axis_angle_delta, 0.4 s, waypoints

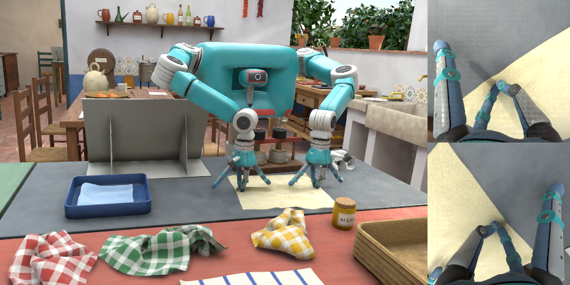R 500 -197 16, 0 0 -100, -100 5 0, 0, tips 0 -8 126, 92 0 112, 0 5 126, -93 0 112. L 535 57 15, 4 0 -100, 100 -5 4, 0, tips 0 4 125, 92 0 112, 0 -5 125, -94 0 111. Base. Camera 1489 -644 452, -91 32 -26, 32 95 4

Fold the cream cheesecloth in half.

right position: 0.1 -0.1 -0.4; rotation: -0.23 0.96 -0.13 0.2; thumb: 0.0 3.6 -3.0; index: -0.5 0.0 0.4; middle: 0.0 -4.4 -4.4; ring: 0.5 0.0 0.4
left position: 0.1 0.0 -0.3; rotation: 0.37 0.93 0.06 0.1; thumb: 0.0 -3.2 -2.8; index: -0.5 0.0 0.4; middle: 0.0 4.0 -4.3; ring: 0.7 0.0 0.5
